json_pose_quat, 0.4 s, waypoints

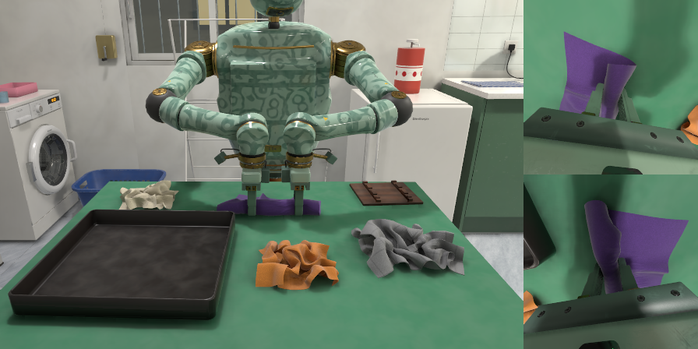R 496 -38 17, -1 -1 -100, -100 -5 1, 28. L 491 83 18, 0 0 -100, 100 5 0, 27. Base. Camera 1461 57 479, -93 -7 -36, -7 100 -1
{"right": {"position": [0.496, -0.038, 0.017], "rotation": [0.007, 0.726, -0.688, 0.002], "gripper": 0.028}, "left": {"position": [0.491, 0.083, 0.018], "rotation": [0.002, -0.688, -0.725, 0.001], "gripper": 0.027}, "base": [0.000, 0.000, 0.000]}

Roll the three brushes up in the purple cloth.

{"right": {"position": [0.496, -0.039, 0.016], "rotation": [0.008, 0.726, -0.688, 0.001], "gripper": 0.024}, "left": {"position": [0.491, 0.084, 0.017], "rotation": [-0.002, -0.686, -0.728, 0.000], "gripper": 0.022}}
